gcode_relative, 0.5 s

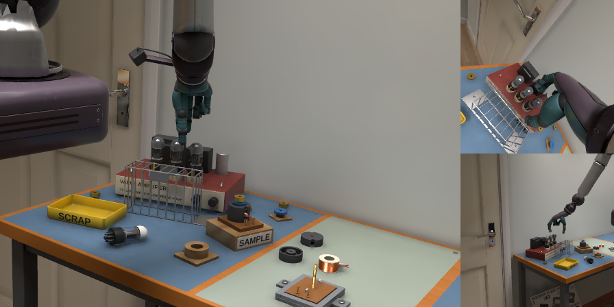R 556 172 163, 7 3 -100, 73 68 7, 68, tips 15 5 124, 23 88 125, 6 88 125, -10 40 66, -21 39 60. Camera -398 -735 473, 75 61 -26, 64 -76 7

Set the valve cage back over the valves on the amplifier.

G91 G1 X-42.7 Y-3.5 Z-11.2 A-1.2 B4.0 C-14.6 S68.4
